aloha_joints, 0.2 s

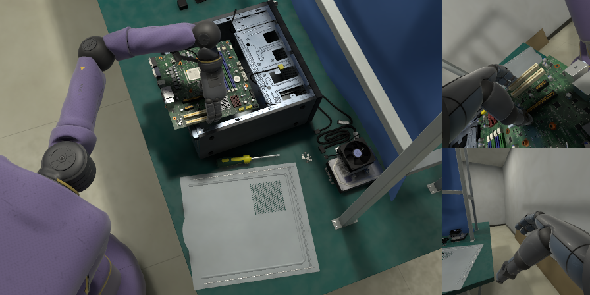R joints 51 43 -28 144 -137 64 -104, 470 -91 260, 21 76 -61, 92 6 39, 83, tips 17 -11 104, 26 92 107, 7 92 107. L joints 107 114 -81 92 124 -91 -62, 300 597 196, -5 -5 -100, -70 72 0, 69, tips 16 -2 106, 26 -86 107, 7 -86 107. Torso joints 210. Camera 563 15 1400, -13 37 -92, 91 42 3
[1.875, 1.993, -1.409, 1.603, 2.162, -1.592, -1.089, 0.83, 0.016, -0.002, 0.106, 0.026, -0.086, 0.107, 0.007, -0.086, 0.107, 0.885, 0.745, -0.486, 2.514, -2.393, 1.121, -1.820, 1.00, 0.017, -0.011, 0.104, 0.026, 0.092, 0.107, 0.007, 0.092, 0.107, 0.210]

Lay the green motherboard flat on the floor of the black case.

[1.845, 1.953, -1.342, 1.509, 2.147, -1.708, -1.070, 0.65, 0.020, -0.044, 0.097, 0.026, -0.055, 0.104, 0.007, -0.069, 0.107, 0.882, 0.747, -0.485, 2.514, -2.393, 1.118, -1.821, 1.00, 0.017, -0.011, 0.104, 0.026, 0.092, 0.107, 0.007, 0.092, 0.107, 0.210]
